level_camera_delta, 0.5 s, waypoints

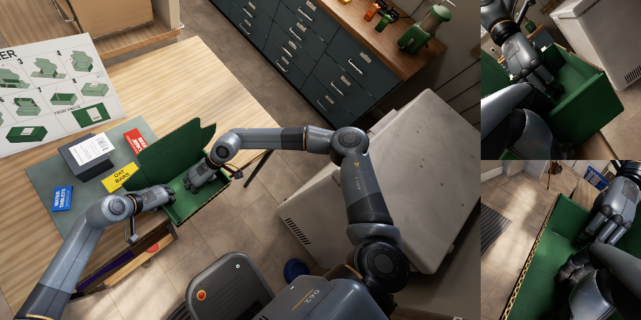R 23 823 264, 12 99 2, -86 11 -50, 41, tips 17 18 123, 26 75 125, 6 76 124, -15 75 121. L -106 818 185, 8 99 6, -77 10 -63, 19, tips 17 -30 123, 25 -66 124, 6 -65 123, -14 -64 120. Base. Camera 1645, 18 89 41, 98 -20 0

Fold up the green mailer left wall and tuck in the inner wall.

R501508501500500498505t500500500i500501500m500510503r500500500 L496503499516500480481t504466485i498520493m500508498r500503499 B500500501
